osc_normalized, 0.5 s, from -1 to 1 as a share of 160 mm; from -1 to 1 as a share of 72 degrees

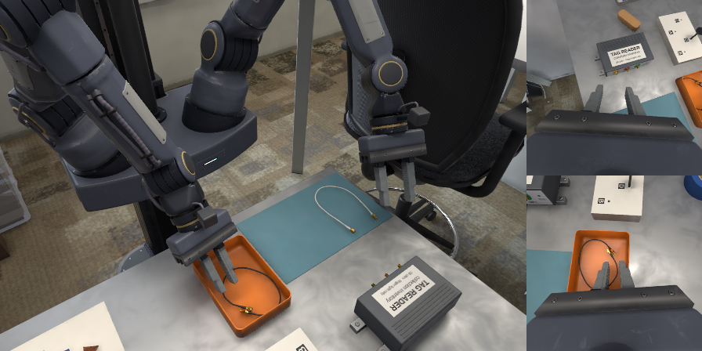R 470 -74 59, 57 8 -82, 14 -99 0, 17. L 559 257 151, 55 -23 -80, -38 -93 0, 40. Base. Camera 835 -236 662, -62 42 -66, 58 82 -2

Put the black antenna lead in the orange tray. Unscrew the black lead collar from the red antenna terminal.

[-0.192, -0.025, 0.445, 0.002, 0.003, 0.000, 0.28, -0.002, 0.001, 0.001, 0.000, 0.000, 0.000, 0.27, 0.000, 0.000, 0.000]
